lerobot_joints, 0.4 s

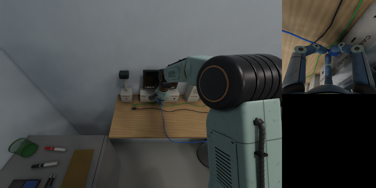R joints -8 27 93 -3 45 10, 541 76 37, 13 0 -99, 99 1 13, 14, tips 0 -15 132, 15 5 133, -14 5 133. Torso joints 268. Base. Head 0 44. Camera 54 210 591, 72 0 -70, 0 -100 0
{"j1.pos": -8.4, "j2.pos": 26.8, "j3.pos": 92.8, "j4.pos": -3.4, "j5.pos": 45.1, "j6.pos": 10.0, "grip.pos": 10, "thumb_x.pos": 0.0, "thumb_y.pos": -14.8, "thumb_z.pos": 132.0, "index_x.pos": 15.2, "index_y.pos": 5.3, "index_z.pos": 133.2, "middle_x.pos": -13.9, "middle_y.pos": 5.0, "middle_z.pos": 132.7, "t1.pos": 267.9, "forward.pos": 0.0, "left.pos": 0.0, "turn_left.pos": 0.0, "pan.pos": 0.1, "tilt.pos": 44.1}

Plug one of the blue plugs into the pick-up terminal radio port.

{"j1.pos": -9.0, "j2.pos": 22.9, "j3.pos": 100.4, "j4.pos": -7.2, "j5.pos": 33.0, "j6.pos": 14.1, "grip.pos": 8, "thumb_x.pos": 0.0, "thumb_y.pos": -15.8, "thumb_z.pos": 132.0, "index_x.pos": 13.3, "index_y.pos": 7.2, "index_z.pos": 131.8, "middle_x.pos": -13.3, "middle_y.pos": 7.6, "middle_z.pos": 132.1, "t1.pos": 268.0, "forward.pos": 0.2, "left.pos": 0.0, "turn_left.pos": 0.0, "pan.pos": 0.0, "tilt.pos": 44.1}
